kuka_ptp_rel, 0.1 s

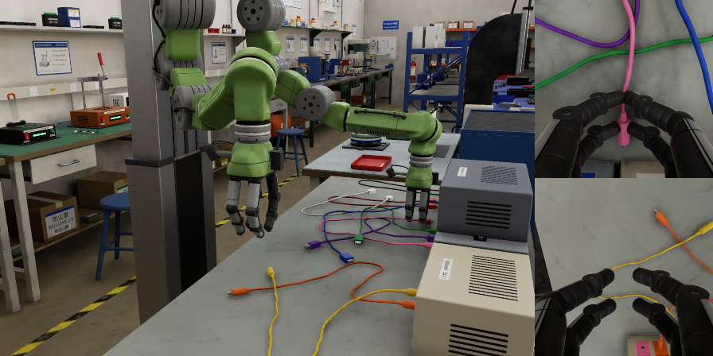R joints 41 -30 82 60 57 -144 -74, 360 -438 190, 0 0 -100, 0 100 0, 18, tips 18 -17 147, 18 17 147, -18 17 147, -18 -17 147. L joints 1 6 41 38 33 -104 -57, 547 206 22, -1 0 -100, -1 100 0, 0, tips 18 5 147, 18 -6 146, -18 -10 145, -18 11 145. Torso joints 801. Base. Camera 723 -1170 487, -40 88 -25, 91 41 -2

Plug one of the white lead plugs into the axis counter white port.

R: GRIP(17.8)
L: PTP_REL {A1 0.00, A2 -0.85, A3 2.23, A4 0.41, A5 1.26, A6 -2.53, A7 1.27}
